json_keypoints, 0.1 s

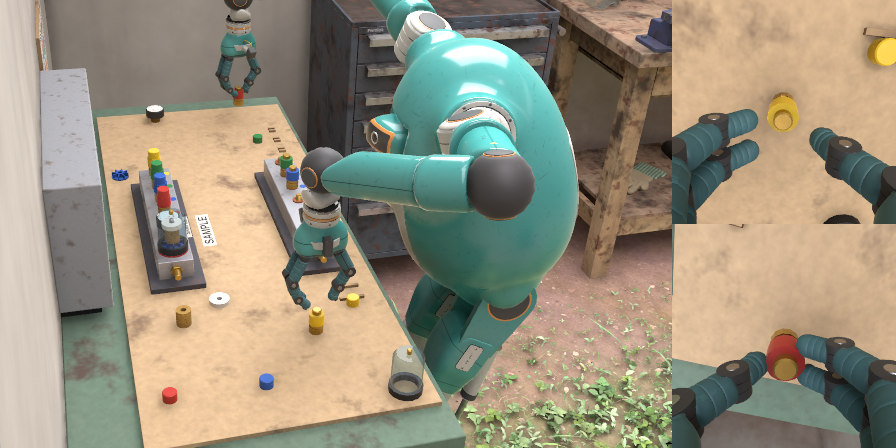R 443 -514 89, 1 0 -100, 89 47 1, 18, tips 0 -19 145, 12 16 146, -12 16 146. L 315 357 86, 0 0 -100, -97 -23 0, 34, tips 0 26 146, 12 -26 147, -12 -25 146. Base. Camera 444 1580 973, -11 -85 -52, -99 10 5
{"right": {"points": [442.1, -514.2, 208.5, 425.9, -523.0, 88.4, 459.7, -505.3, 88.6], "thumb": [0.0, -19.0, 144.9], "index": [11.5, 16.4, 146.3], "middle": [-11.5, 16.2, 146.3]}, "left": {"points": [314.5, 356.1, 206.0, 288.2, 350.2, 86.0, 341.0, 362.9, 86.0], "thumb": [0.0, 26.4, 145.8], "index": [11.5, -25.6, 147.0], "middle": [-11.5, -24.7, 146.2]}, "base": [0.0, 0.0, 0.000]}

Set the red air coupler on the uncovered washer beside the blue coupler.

{"right": {"points": [428.2, -457.9, 226.5, 421.5, -466.7, 106.5, 436.2, -448.3, 106.6], "thumb": [0.0, -8.5, 141.3], "index": [11.5, 8.0, 143.6], "middle": [-11.5, 7.8, 143.6]}, "left": {"points": [314.5, 356.3, 205.8, 288.1, 350.4, 85.8, 340.9, 363.1, 85.8], "thumb": [0.0, 26.3, 145.9], "index": [11.5, -25.5, 147.0], "middle": [-11.5, -24.0, 146.2]}}
